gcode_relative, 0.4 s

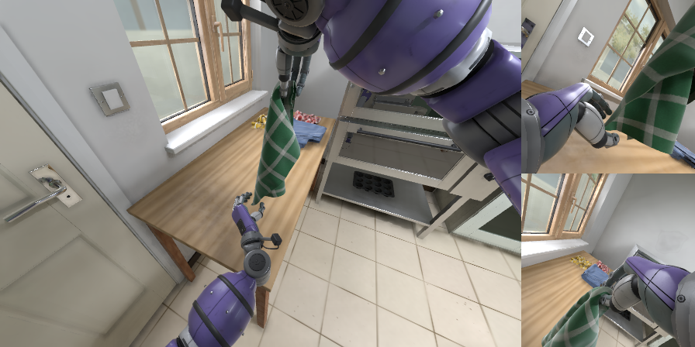R 567 -55 1267, 31 1 -95, 91 -27 30, 0, tips 18 40 123, 26 54 126, 5 55 126, -13 49 122. L 553 21 911, 90 -34 -27, -43 -82 -37, 38, tips 15 -20 124, 21 -73 125, 4 -73 125, -12 -74 122. Base. Head 0 40. Camera 150 0 1373, 77 0 -64, 0 -100 0

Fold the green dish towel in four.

T2 G91 G1 X0.0 Y0.0 Z0.0 A0.0 B0.0 C0.0 S30.0
T2 M100 (thumb) 0.2 -1.3 0.1
T2 M100 (index) -0.1 2.5 0.0
T2 M100 (middle) 0.0 2.5 0.0
T2 M100 (ring) 0.0 3.5 0.0
